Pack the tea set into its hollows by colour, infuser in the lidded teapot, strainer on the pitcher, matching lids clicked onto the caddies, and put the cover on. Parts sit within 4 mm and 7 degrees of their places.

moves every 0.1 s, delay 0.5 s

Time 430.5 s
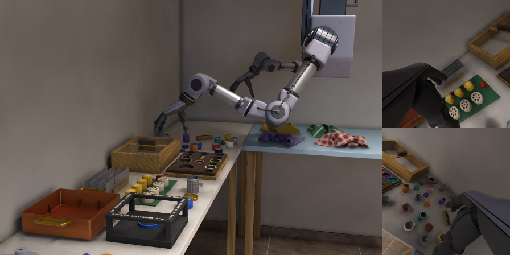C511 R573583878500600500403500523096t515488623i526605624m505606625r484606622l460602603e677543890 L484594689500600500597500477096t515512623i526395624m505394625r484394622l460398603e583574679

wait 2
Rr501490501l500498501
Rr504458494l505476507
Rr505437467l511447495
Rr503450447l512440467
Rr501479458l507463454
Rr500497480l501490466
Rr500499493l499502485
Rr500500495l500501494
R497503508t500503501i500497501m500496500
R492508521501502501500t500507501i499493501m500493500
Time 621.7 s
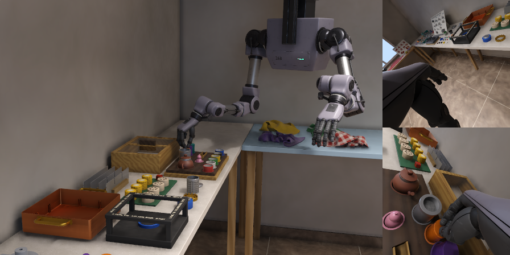C511 R497633792499600499410499456001t515539624i521555625m505555625r489540566l473538560e580592857 L624594658500600500565500576096t515512623i526395624m505394625r484394622l460398603e677574742

hold
hold
R500502501
R499498501501500500500t499500500
R500495504
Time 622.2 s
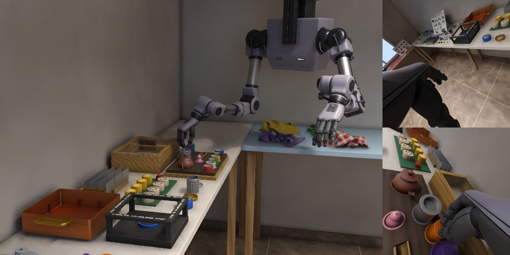C511 R497633792500600499410499455007t515536625i521559626m505558626r489540566l473538560e580592856 L624594658500600500565500576096t515512623i526395624m505394625r484394622l460398603e677574742

R504495521
R508498537t500501500
R507500531
R503500513
hold
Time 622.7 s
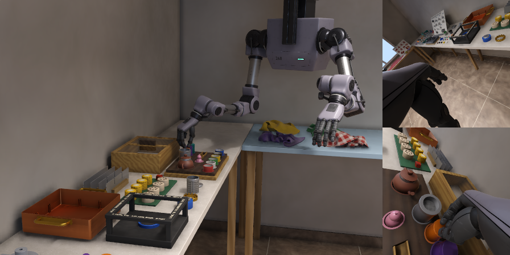C511 R497632793500600500410500456006t515536625i521557626m505557626r489540566l473538560e580592857 L624594658500600500565500576096t515512623i526395624m505394625r484394622l460398603e677574742

hold
R500501500
R500503500
R500505500
R501506501
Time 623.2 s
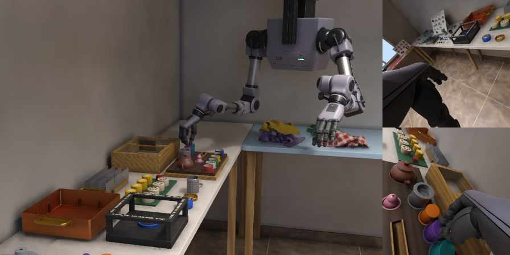C511 R499632803500600500410500455005t515537625i521557626m505557626r489540566l473538560e582593868 L624594658500600500565500576096t515512623i526395624m505394625r484394622l460398603e677574742

R502506501
R502507501
R503510502
R504512502
R504514503
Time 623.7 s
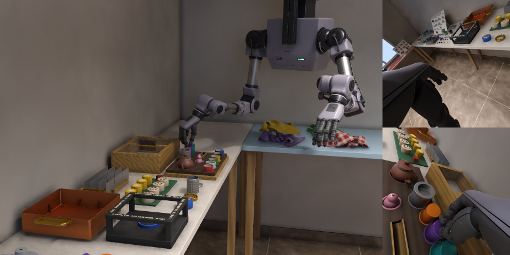C511 R499633803500600500410500455005t515537625i521557626m505557626r489540566l473538560e582593868 L624594658500600500565500576096t515512623i526395624m505394625r484394622l460398603e677574742

R505516503t501501499
R506518503
R506520504
R502501500500500500500
R502501501501500499500t501502500
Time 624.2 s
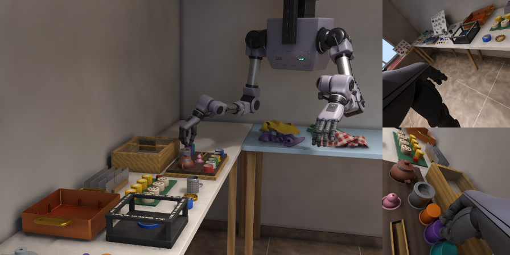C511 R499633803499600499410499455005t515537625i521556625m505556625r489540566l473538560e582593868 L624594658500600500565500576096t515512623i526395624m505394625r484394622l460398603e677574742

hold
Rt500500501
R500501501
hold
Rt499499500
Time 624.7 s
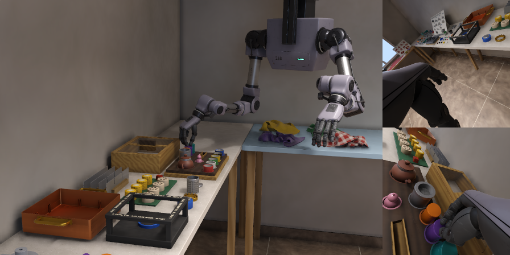C511 R499633803500600500411499455004t515538624i521557626m505557626r489540566l473538560e582593868 L624594658500600500565500576096t515512623i526395624m505394625r484394622l460398603e677575742

R499498500t499498500
R500495504
R505494521
R510497537t500501500
R509500530t500501500
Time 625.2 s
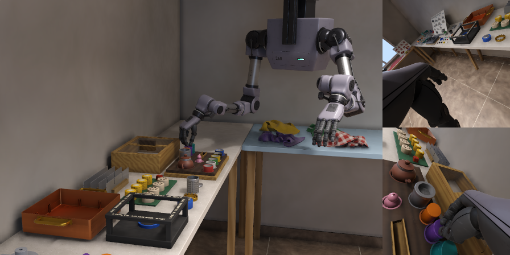C511 R499633803500600500411500455003t516538624i521557626m505557626r489540566l473538560e582593868 L624594658500600500565500576096t515512623i526395624m505394625r484394622l460398603e677574742

hold
hold
R499500499
hold
R501503501
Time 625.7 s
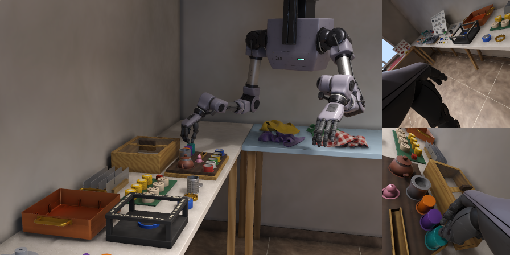C511 R502632815499600500411500455004t515537624i521557626m505557626r489540566l473538560e584592880 L624594659500600500565500576096t515512623i526395624m505394625r484394622l460398603e677574742

R501505501
R502506501
R501506502
R502507501
R503509502
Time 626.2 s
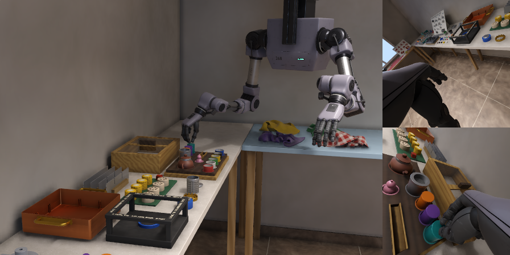C511 R502632814499600500411500455004t515538624i521557626m505557626r489540566l473538560e584592880 L624594658500600500565500576096t515512623i526395624m505394625r484394622l460398603e677574742

R503511502
R504514502
R505516503
R505517503
R506520503t500499500
